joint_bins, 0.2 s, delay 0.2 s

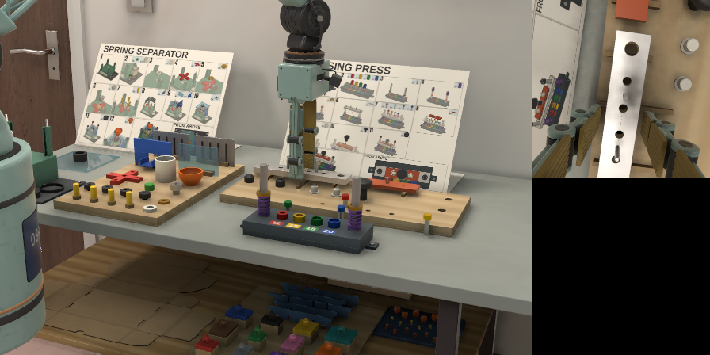R joints -27 46 108 0 26 58, 696 338 56, 0 0 -100, -52 -85 0, 58. Torso joints 152. Base. Camera 387 -1381 579, 12 94 -30, 99 -13 0

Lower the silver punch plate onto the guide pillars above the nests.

128 128 128 128 128 128 84 128 128 128 128
